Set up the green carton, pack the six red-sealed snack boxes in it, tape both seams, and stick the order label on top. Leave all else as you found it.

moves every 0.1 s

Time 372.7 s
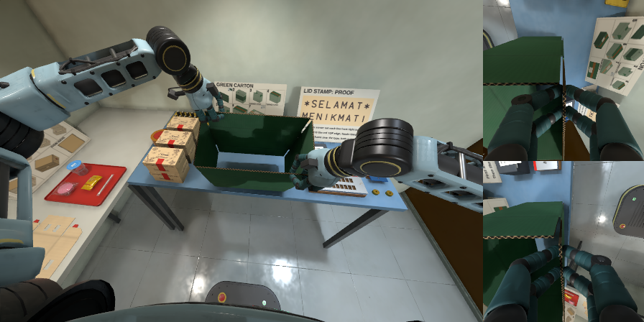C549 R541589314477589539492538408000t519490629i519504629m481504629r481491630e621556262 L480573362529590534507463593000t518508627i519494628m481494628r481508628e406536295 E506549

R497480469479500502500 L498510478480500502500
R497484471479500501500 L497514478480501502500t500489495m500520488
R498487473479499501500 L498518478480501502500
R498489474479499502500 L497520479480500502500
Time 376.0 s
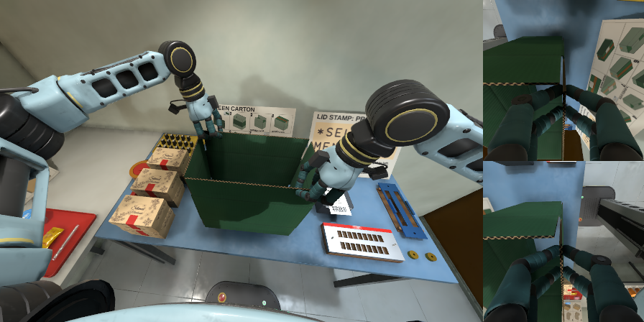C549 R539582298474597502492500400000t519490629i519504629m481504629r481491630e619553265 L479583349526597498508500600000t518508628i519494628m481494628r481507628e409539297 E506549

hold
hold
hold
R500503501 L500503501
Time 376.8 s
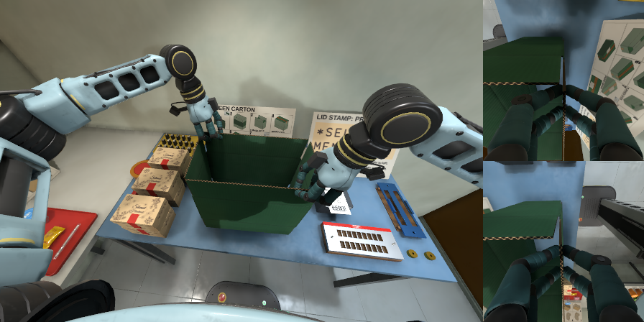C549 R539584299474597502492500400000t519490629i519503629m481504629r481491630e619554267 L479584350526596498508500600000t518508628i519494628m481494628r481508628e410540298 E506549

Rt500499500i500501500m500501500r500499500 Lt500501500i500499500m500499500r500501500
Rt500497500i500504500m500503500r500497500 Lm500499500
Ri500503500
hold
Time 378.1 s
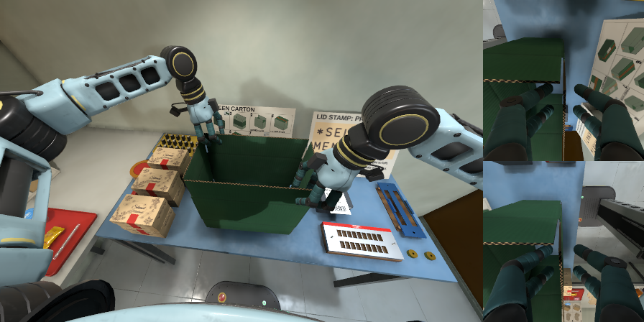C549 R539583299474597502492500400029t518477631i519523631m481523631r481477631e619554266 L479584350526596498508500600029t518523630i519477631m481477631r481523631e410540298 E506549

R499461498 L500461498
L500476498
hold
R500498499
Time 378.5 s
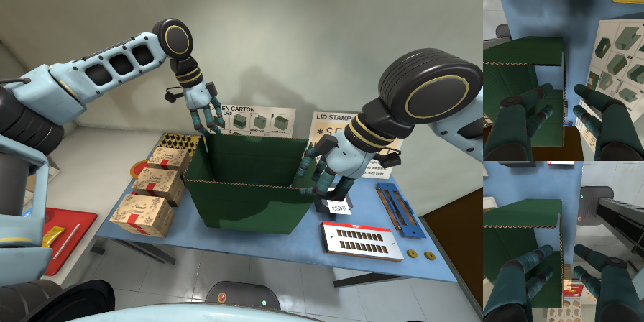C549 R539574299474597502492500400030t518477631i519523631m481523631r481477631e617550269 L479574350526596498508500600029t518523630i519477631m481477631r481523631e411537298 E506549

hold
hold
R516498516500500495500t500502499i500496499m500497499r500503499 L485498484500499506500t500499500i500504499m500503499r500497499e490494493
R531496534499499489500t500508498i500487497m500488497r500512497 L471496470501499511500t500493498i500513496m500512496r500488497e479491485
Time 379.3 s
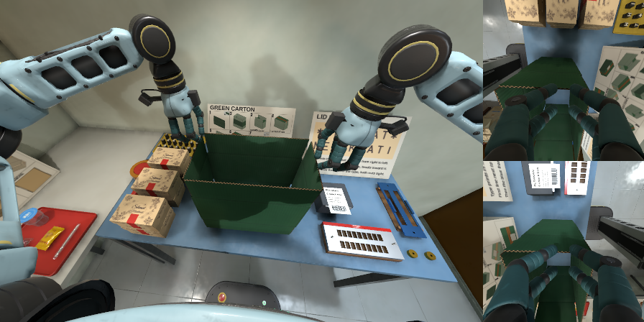C549 R555573316491600499494499400015t518485631i519516631m481515631r481483631e615545271 L465573336509600500506499600016t518516631i519484631m481483631r481515631e401533290 E506549

R530525526t500502500m500498500r500504500e499495500 L474525477t500497500i500504500m500504500r500498500
R517535515501500494500t500506498i500493497m500492498r500507498 L487535486499500505500t500494498i500507498m500507498r500492498
R496534507t500501500i500499500m500499500r500501500 L506534492499500503500t500498500i500501500m500502500r500498500
R476527503t500501500m500499500r500501500 L525527495t500494498i500509497m500508497r500492497
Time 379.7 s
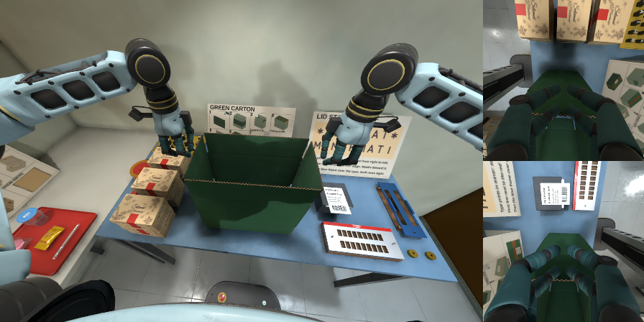C549 R562582324499600499494499400006t518489630i519511630m481511630r481488630e615545272 L459582330501600500506500600007t518512630i519489630m481488630r481511630e396536287 E506549

R460520502t500499501m500502501r500499501 L540521495t500501501i500498501m500499501r500502501
R453520502 L547520495i500498501
R454526502 L547526495m500496502e530502523
R457535502 L543534496m500495503e529506521
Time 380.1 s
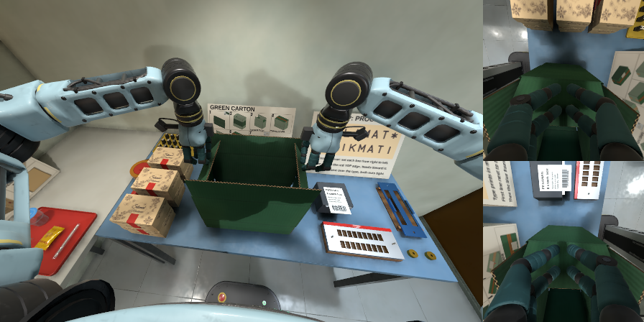C549 R548589325501600499493500400009t518488631i519512631m481513631r481487631e608547279 L473589329499600500506500600008t518512631i519488631m481489630r481512631e405537295 E506549

R460538501 L540538496m500496502e528509519
R462538501 L536538496m500496502e530512518
R471539500500499498500 L527538497501500501500
R483540500500500495500r500498501 L516540498501500504500m500497501
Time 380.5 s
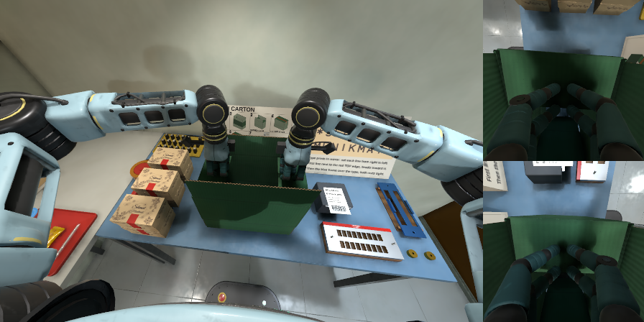C549 R536601325501600499494499400008t519488631i519512631m481512631r481488631e600552286 L485602329499600499506501600008t518512631i519488631m481487632r481512631e415540301 E506549

R500542499500500491500 L500541499501500509500m500499500
R513542498500500488500t500499500r500499500 L487541500501500512500m500501499
R524536498500500487500 L477536500501500514500m500502499
R528528497500500487500i500502501 L472528501502500513500
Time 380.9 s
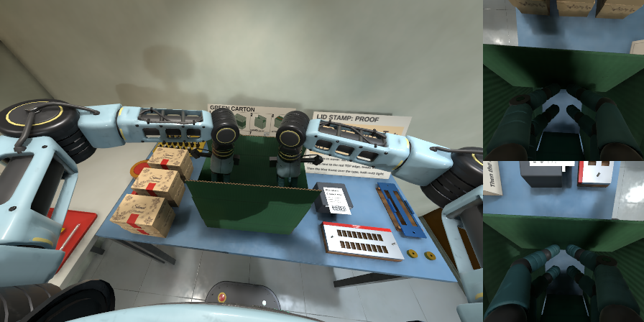C549 R538615325513599499494499400008t519487631i519511631m481513631r481487631e597556288 L483615329487599500506501600008t518512631i519488631m481486631r481512631e419545303 E506549

R522517497500500491500i500503501 L478517500t501502501
hold
Ri500503501
R500498499500500501500 L501498499500500499500
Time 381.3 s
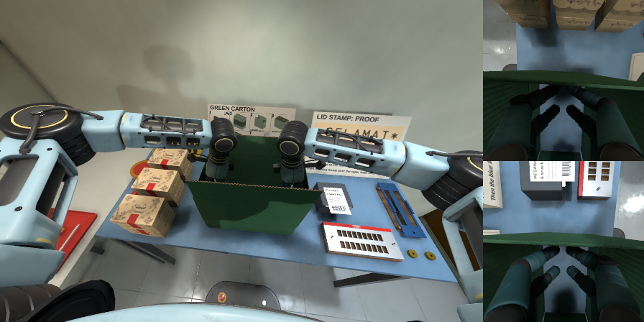C549 R543619325521598499494500400008t519487631i519511630m481513631r481487631e598557287 L478619329480598501506500600009t518512631i519488631m481487631r481512631e419546303 E506549

R489486500501500509500i500504501 L511486499499500491500e496496498
R478471501501500518500 L522471498498500483500e490491495
R475452501502500519500i500503501e507487496 L525452497499500481500
R480440500501500515500e505480498 L520439497499500486500
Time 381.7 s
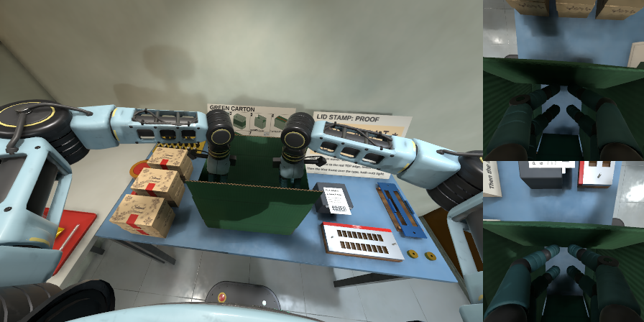C549 R538612325507600499494500400011t519487631i519514631m481513631r481487631e600555285 L483612328493600500506500600009t519513631i519487631m481487631r481512631e416543301 E506549

R488430500e500473501 L511430498500500492500e497484496
R493427499i500499500r500501500e495470503 L507427499e501476495
R494429496501499501500 L506429503e507475497
R492434490502499500500i500498499 L508434507t500499500e513472498
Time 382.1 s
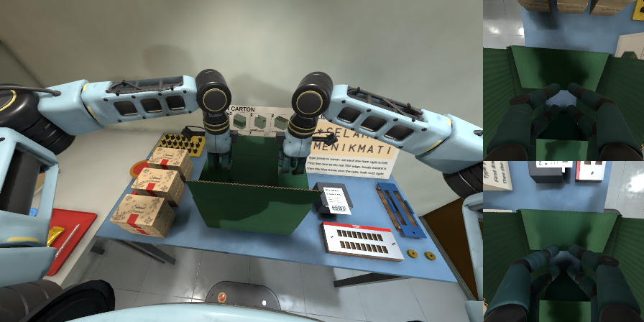C549 R535589325500600500494500400011t519487631i519514632m481513631r481487631e600546286 L486589329500600501506499600010t519513632i519487631m481487631r481512631e415536300 E506549

R487444480505500500500 L513444515e524477503
R481456470507500500500r500499500e495475499 L519456525t499500500i500499500r500501500e533483506
R474471457511500499500e495477498 L526470538e544490510
R469483448513500499500t500499500i500501500m500501500e493479500 L532483548m500499500e555496512
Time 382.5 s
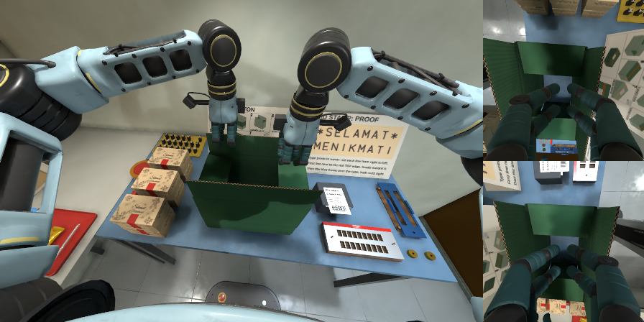C549 R529573317500600508494508401010t519487631i519513631m481513631r481487631e598538285 L491573336500600500506500600010t518513632i519487631m481487631r481513631e424529302 E506549

R465494441515500499500e487481503 L536493554r500501500e565501511
R464501440515500499500e480481507 L537501555e572506507
R465512448513499499500 L534511546
R469522459509499500500 L530521534
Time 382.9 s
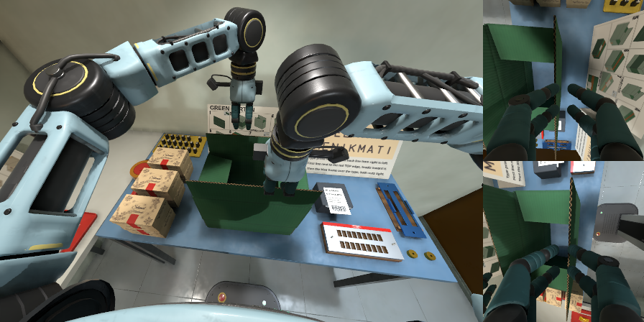C549 R518573299502597526494526404012t519486631i519514631m481513631r481487631e592531287 L503573354499600498506502600010t518513632i519487631m481486631r481514631e446531305 E506549

R475534476505499500500 L524533519502500499500
R480539491503500501500 L519539506501500499500
R488529508504500500500 L512529491497500500500
R494514521506500500500 L505514478494500500500
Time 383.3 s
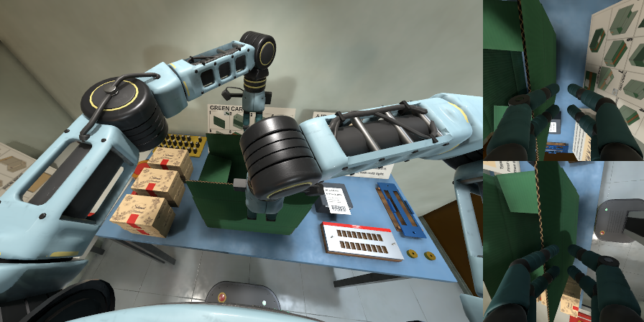C549 R511584295502595531494531405012t519486631i519514631m481514631r481487631e585533291 L510584358500600498506502600010t518513632i519487631m481486631r481514631e456537305 E506549

R499504531508500500500 L500503467491500500500
R503504535509500500500 L496502462491500500500e481499504
R507510536509500500500 L492508462492500501500i500498500
R510516535510500500500t500496501r500497501 L488515464
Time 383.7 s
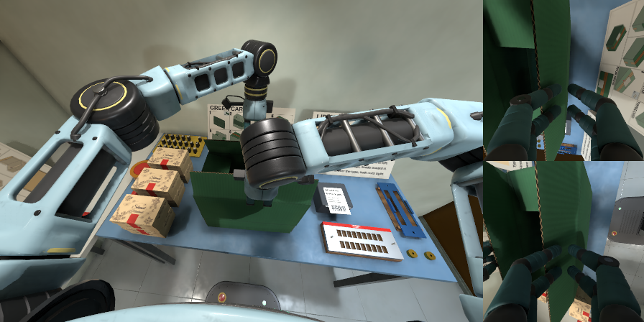C549 R512586306502592540494540408007t519490630i519514631m481514631r481491629e586534291 L509585348499599489506511599007t518513632i519490630m481490630r481514631e450537306 E506549

R514523529510500499500t500494502r500494502 L486522469i500495501m500495501
R515528523510500499500t500493502e514509496 L485529474i500494502m500494502
R514531518511500499500t500493503r500492503e510509497 L486535479i500492503m500491503
R510532514511500499500t500493503r500492503e505511500 L489538484i500490504m500490504
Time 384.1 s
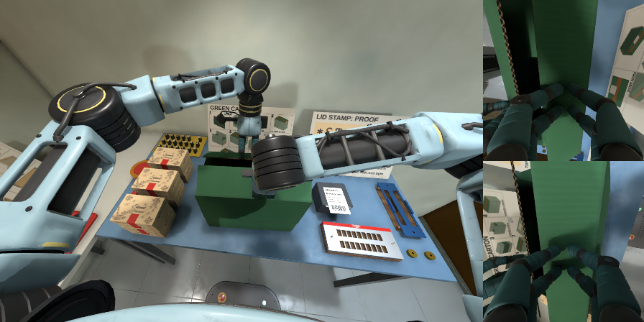C549 R516593315503587550495550413010t518488630i519514631m481513631r481489630e590537290 L505593339499599487506513599006t518513632i519491629m481492629r481514631e440540308 E506549

R506524509509500499500t500494502 L493529490i500489504m500489504
R503513505504500499500t500501500r500499500 L497515496i500489504m500489504
R500493500498500500500t500503499i500504502m500504502r500502499 L501491503499500500500t501500500i500498501m500497501
R497474495493500500500i500505503m500506503r500503499 L504469508i500503499m500502499
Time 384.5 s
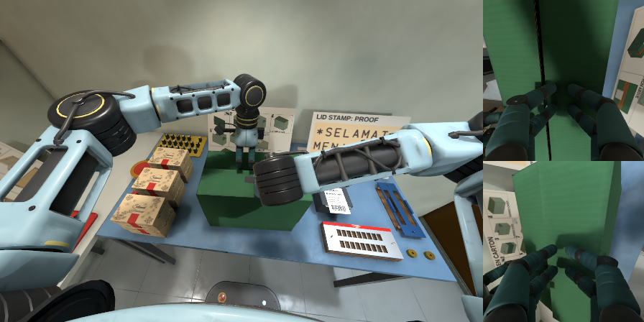C549 R517597317503583555495555417010t518484632i519510629m481510629r481484632e590539291 L504598337499599487506513599015t518513631i519482633m481482633r481513631e438542308 E506549

R494458491492500501500i500506503 L506453511t501501500m500504499e515479497
R493450488492500501500m500506503 L507444512m500505499e521475496
R492444487493500500500i500502501m500502501 L508442512i500502499m500503499e525474494
R493445486494500500500i500499499m500499499 L507444510
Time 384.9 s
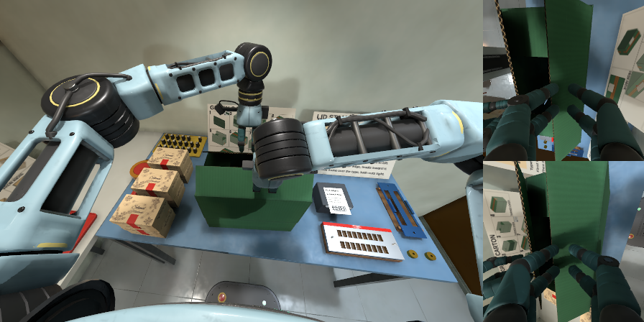C549 R515583313503588547495548412014t518486631i519516632m481516632r481486631e590533288 L506582341499599486506514599012t519514631i519485631m481486631r481514631e443535306 E506549

R494459489 L505460507m500500499
R497477493 L502478503m500499500
hold
hold
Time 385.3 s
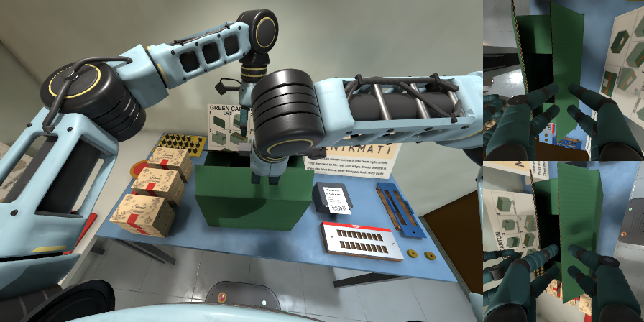C549 R514573311502589545495545411012t518486631i519514631m481514631r481486631e588528288 L507572343499599486506514599012t519514631i519486631m481487631r481514631e448531305 E506549

hold
hold
R508500506500512504500t500498500i500502500m500502500r500498500 L492497501505502499500t500503500i500497500m500497500r500503500
R518500513500524508500t500496500i500504500m500504500r500496500 L484495504509504498500t500506500i500494500m500494500r500506500
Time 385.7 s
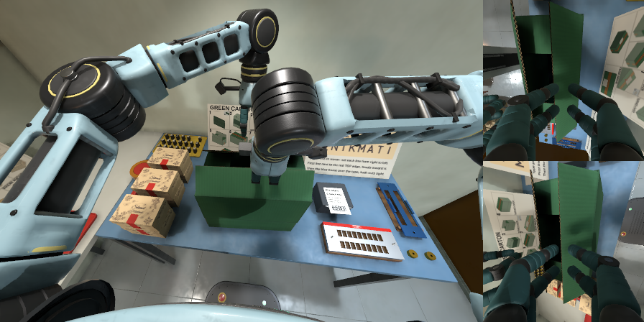C549 R514573311503590545492545411012t518486631i519514631m481514631r481486631e589528288 L507572343499599487506513599012t519514631i519486631m481486631r481514631e447531305 E506549

R525500520500533511500 L477493506513505496500m500494500r500506500
R527500521500536512500t500496500i500505500m500505500r500495500 L475492507514505496500t500505500i500495500m500494500r500506500
R528500522501537511500i500503500 L475492507514505496500t500505500i500495500m500495500r500506500
R528500521501537511500t500496500i500504500m500504500r500496500e513502493 L475492507514505496500t500505500i500494500m500494500r500506500
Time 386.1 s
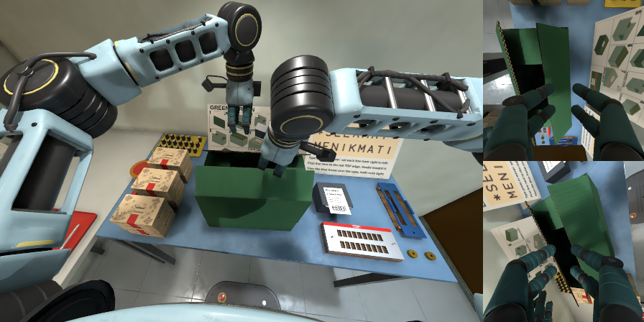C549 R523573318508590542454541421022t518481631i519519631m481519631r481481631e594531286 L500570346503600502512497599025t519521631i519480631m481479631r481521631e435529304 E506549

R529500521501537511500e511503494 L475493507514506496500t500505500i500494500m500494500r500506500
R528499521501537511500t500496500i500504500m500504500r500496500e511503494 L475493507514506496500t500505500i500494500m500494500r500505500
R528499522502537511500 L474493507514506497500t500505500i500494500m500494500r500505500e466498489
R528500522502537510500t500496500i500504500m500504500r500496500 L474493508514505497500t500505500i500495500m500495500r500505500
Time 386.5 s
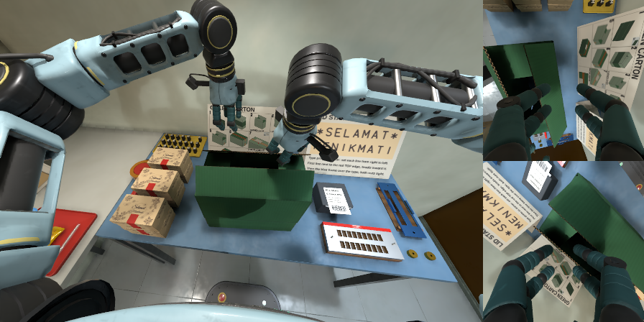C549 R532573326513592538421533449030t518477631i519523631m481523631r481477631e598532284 L491567349508598518518480596038t519527631i519473631m481473631r481527631e422529301 E506549

R529500522503537509500m500503500 L474492508514505497500t500506500i500494500m500494500r500506500
R529500521503537509500t500496500i500504500m500504500r500496500 L475492508514505496500t500505500i500495500m500495500r500506500
R529499521504537509500 L475493507513505496500t500506500i500494500m500494500r500506500
R528499521504538509500t500496500i500504500m500504500r500496500 L475493507514506496500t500505500i500494500m500495500r500506500
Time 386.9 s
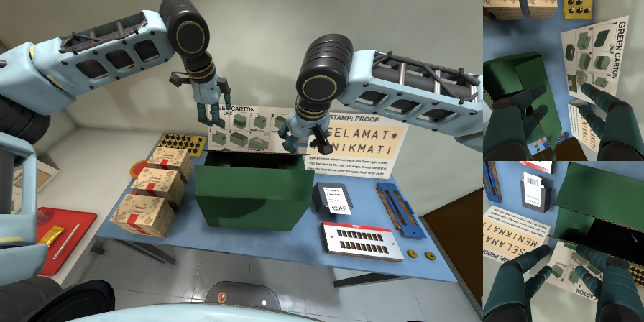C549 R542573333518592534404524488037t518473631i519526631m481526631r481474631e600534283 L483565352513593533523464591050t519534631i519467631m481467631r481533631e411530296 E506549

R528500521504538508500 L475493507514506497500t500506500i500494500m500494500r500506500
R528500522504538508500t500496500i500505500m500504500r500496500 L475493508514506497500t500505500i500494500m500494500r500506500
R529500522504537507500e499501501 L475493508514505497500t500506500i500494500m500494500r500506500
R529500522505537507500t500496500i500505500m500505500r500495500e499500501 L475493508514505496500t500505500i500494500m500494500r500506500
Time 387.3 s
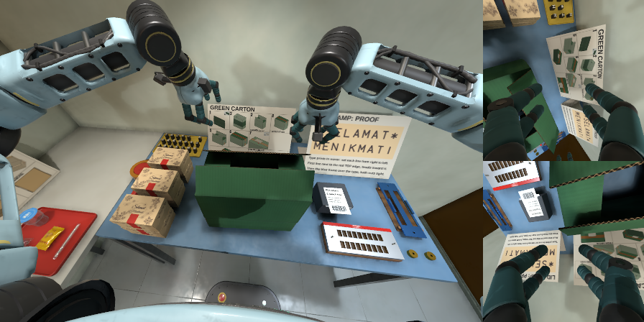C549 R551573341523593528406514531045t518469631i519530631m481530631r481470631e601535283 L475563356519586547527450582063t519540631i519461631m481461631r481539631e401533290 E506549

R529499522505537506500i500503500e497500502 L475493507514505496500t500505500i500494500m500494500r500506500
R529499521506538506500t500496500i500504500m500505500r500495500e496502504 L475493507514506496500t500505500i500494500m500494500r500506500
R529500521506538506500e494501505 L475494507514506496500t500506500i500494500m500494500r500506500
R527500520506536505500 L476494507513505497500
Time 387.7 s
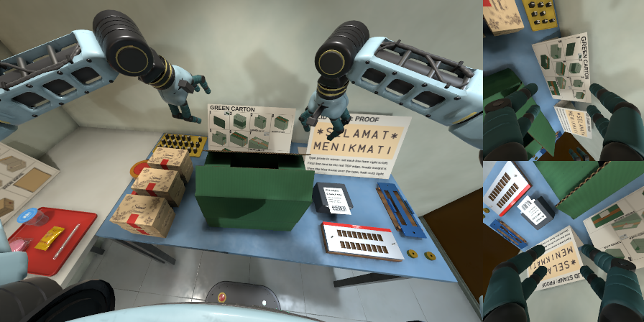C549 R561573349527594522427505568053t518465631i519534631m481534631r481466631e600535283 L467560359526577559529436571076t519546631i519454631m481454631r481546631e392537283 E506549

R519500514504525504500 L483495505510503498500
R510499507
hold
R502499499501501500500
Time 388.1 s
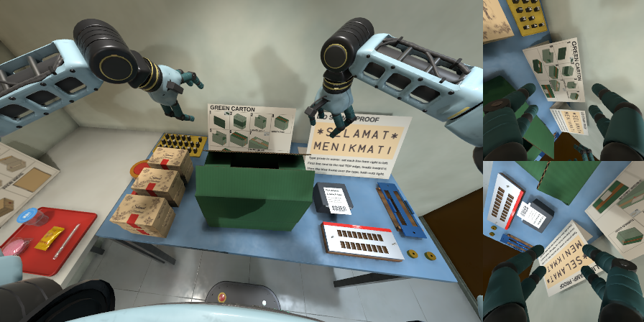C549 R566573352528594519444500583055t518464631i519535631m481535631r481465631e599535284 L463559360529571564530429564081t519549631i519452631m481452631r481548631e389539279 E506549

hold
hold
hold
B500501502
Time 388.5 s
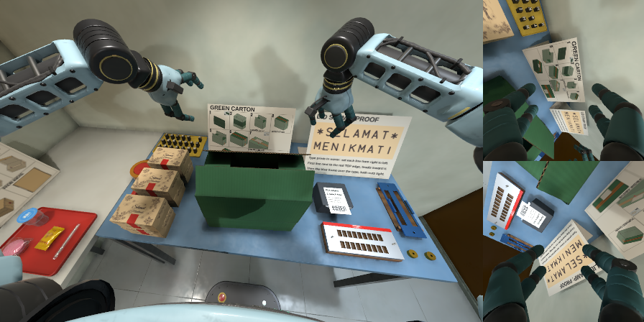C549 R566573353528594519444500583055t518464631i519535631m481535631r481465631e599535284 L463559360529571564530429564081t519549631i519452631m481452631r481548631e389539279 E506549

B501505510
B502511521
B503517533
R495499500 B504522543
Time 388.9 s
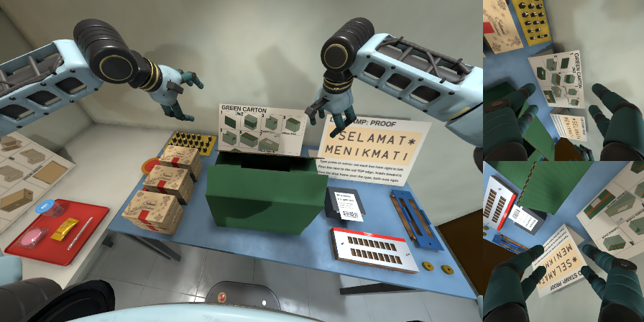C549 R565573353528594519444500583055t518464631i519535631m481535631r481465631e600535282 L462559360529571564530430564081t519549631i519452631m481452631r481548631e389539280 E506549

B505527553
B505532562
B505536569
B505539575
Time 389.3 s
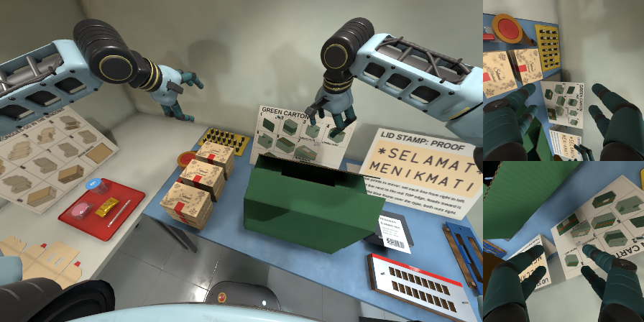C549 R566573352528594519444500583055t518464631i519535631m481535631r481465631e602535280 L463559360529571564530430564081t519549631i519452631m481452631r481548631e392539281 E506549

B506541579
B506542582
B506543583
B505543583
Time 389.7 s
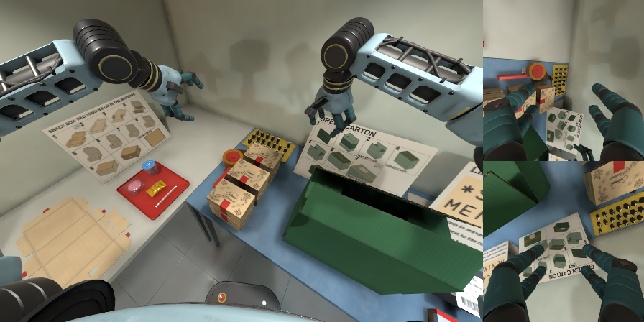C549 R566573352528594519444500583055t518464631i519535631m481535631r481465631e603535280 L463559360529571564530430564081t519549631i519452631m481452631r481548631e393539281 E506549

L500499497 B505541580
B505539576
B506536571
B505533564
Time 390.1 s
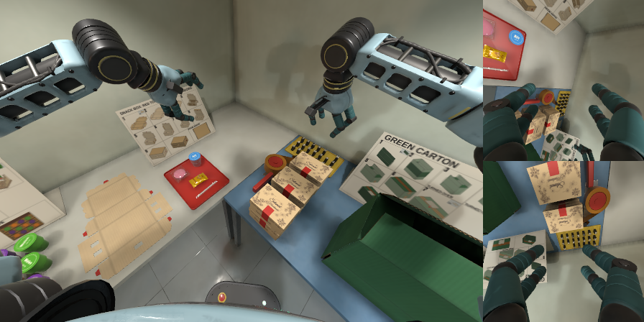C549 R566573352528594519444500583055t518464631i519535631m481535631r481465631e603535281 L463559360529571564530429564081t519549631i519452631m481452631r481548631e392540280 E506549

B505529555
B504524546
B503518536
B502512524
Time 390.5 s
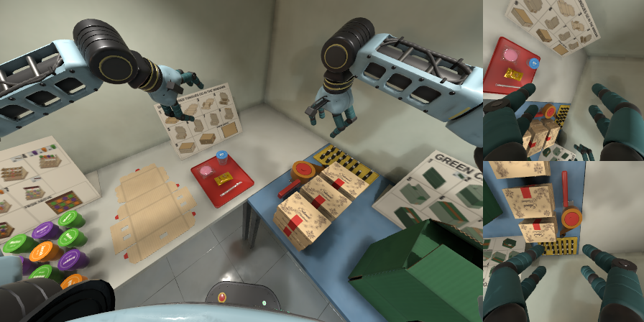C549 R566573352528594519444500583055t518464631i519535631m481535631r481465631e602535283 L463559360530571564530429564081t519549631i519452631m481452631r481548631e391539279 E506549

B501506512
hold
L503499499500500500500
hold
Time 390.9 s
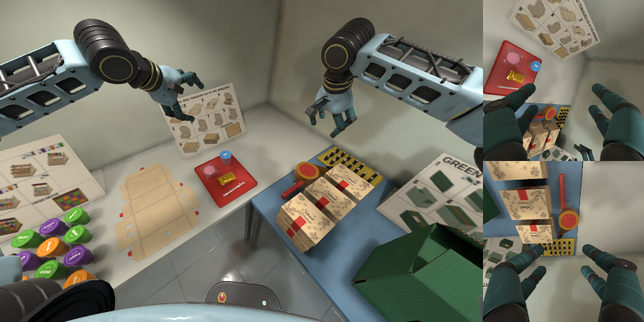C549 R566573353528594519444500583055t518464631i519535631m481535631r481465631e599535284 L463559360529571564530429564081t519549631i519452631m481452631r481548631e388539279 E506549

hold
hold
hold
hold
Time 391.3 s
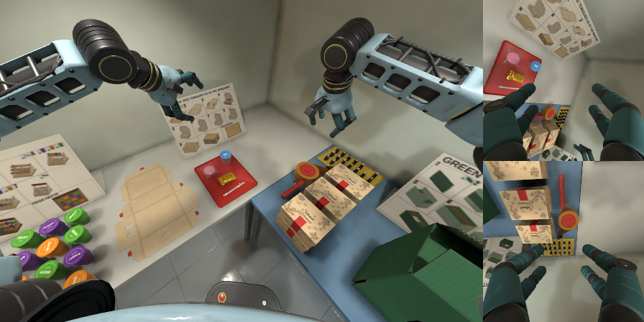C549 R566573353528594519444500583055t518464631i519535631m481535631r481465631e599535284 L463559360530571564530429564081t519549631i519452631m481452631r481548631e389540278 E506549

hold
R501525499500499500500t500501500i500499500m500499500r500501500
R500550500
R499571500500498500500t500505499i500493499m500493499r500507499
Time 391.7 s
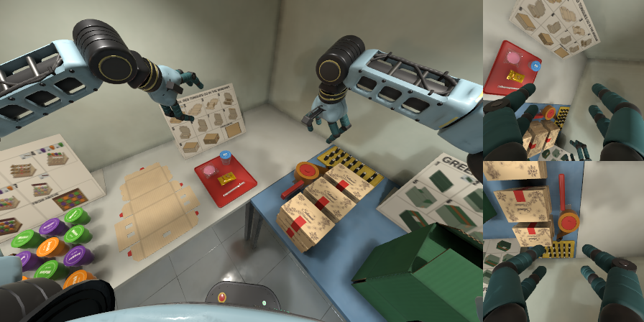C549 R566582353528594519443500582053t518465631i519535631m481535631r481465631e600538285 L463559360530571564530429564081t519549631i519452631m481452631r481548631e389540279 E506549

R499577500t500503500i500497500m500497500r500503500e504529502
R498578500500498500500t500506499i500491499m500491499r500509499
R498578499500498500500t501500500i500500501m500500501r500501500
R498576499500497501500t500501500
